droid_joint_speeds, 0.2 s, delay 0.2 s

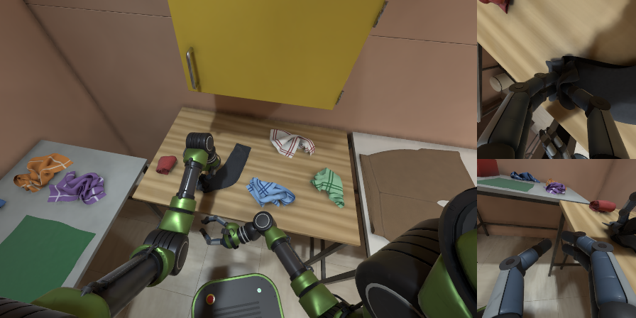R joints -18 -17 95 72 -80 -13, 367 80 800, 48 85 -21, 87 -42 26, 14, tips 0 -16 145, 12 15 147, -12 15 147. L joints -19 22 82 12 -97 121, 564 84 824, -8 43 -90, 15 -89 -44, 1, tips 0 12 146, 12 -6 147, -12 -5 148. Torso joints 600. Base. Head -9 54. Camera 105 -11 1595, 57 -9 -81, -15 -99 0

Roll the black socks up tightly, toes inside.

[0.00, 0.00, 0.00, 0.00, 0.00, 0.00, 0.89, 0.000, 0.000, 0.000, 0.000, 0.000, 0.000, 0.000, 0.000, 0.000, -0.21, 0.24, -0.55, -0.44, -0.01, 0.11, 1.00, 0.000, 0.000, 0.000, 0.000, 0.000, 0.000, 0.000, 0.000, 0.000, 0.000, 0.000, 0.000, 0.00, 0.00, 0.00]
